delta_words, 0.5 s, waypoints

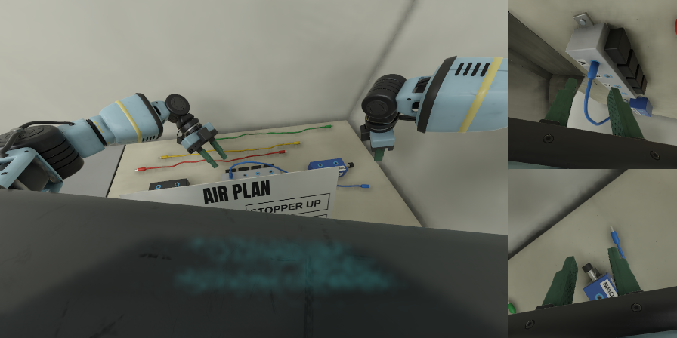R 391 409 350, 46 89 -2, -21 9 -97, 39. L -121 467 358, 59 65 -47, 53 13 84, 39. Base. Head 6 55. Camera 573, 0 82 57, 100 0 0

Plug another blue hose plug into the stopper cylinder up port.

R right 0 L left 32 up 22 away 11 tipnear 7 ccw 9 tipleft 18 open 13
